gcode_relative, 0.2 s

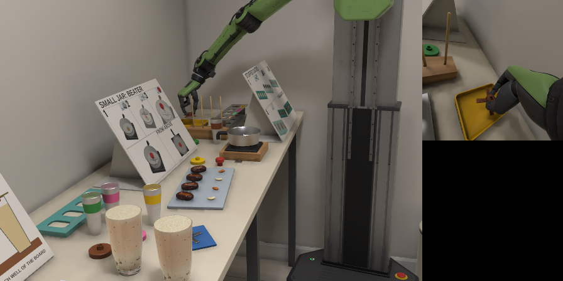R 5 -715 70, -1 6 -100, 71 -71 -5, 8, tips 15 31 124, 16 62 125, 7 45 63, -10 43 55. Base. Camera 1714 226 510, -86 -42 -28, -43 90 -5

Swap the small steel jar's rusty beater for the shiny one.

G91 G1 X-1.5 Y0.2 Z-5.2 A-0.8 B0.5 C-0.3 S0.0
